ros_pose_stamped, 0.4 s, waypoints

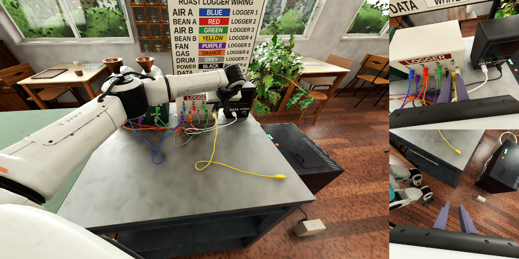R 328 -393 1022, 17 20 -97, 76 -65 0, 29. L 716 167 950, 53 30 -79, 49 -87 0, 12. Base. Head 23 40. Camera 148 33 1302, 70 30 -64, 39 -92 0
right_pose: {position: {x: 0.3283, y: -0.3929, z: 1.0218}, orientation: {x: -0.900, y: -0.416, z: -0.118, w: 0.054}}
right_gripper: {position: 0.0288}
left_pose: {position: {x: 0.7160, y: 0.1672, z: 0.9504}, orientation: {x: -0.916, y: -0.239, z: -0.313, w: 0.083}}
left_gripper: {position: 0.0119}
base: {forward: 0.0000, left: 0.0000, turn_left: 0.000}
head: {pan: 0.402, tilt: 0.700}

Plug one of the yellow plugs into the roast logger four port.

right_pose: {position: {x: 0.3282, y: -0.3929, z: 1.0219}, orientation: {x: -0.900, y: -0.416, z: -0.118, w: 0.054}}
left_pose: {position: {x: 0.7176, y: 0.1673, z: 0.9470}, orientation: {x: -0.916, y: -0.237, z: -0.314, w: 0.081}}
left_gripper: {position: 0.0000}
base: {forward: 0.0001, left: 0.0000, turn_left: 0.000}
head: {pan: 0.399, tilt: 0.700}
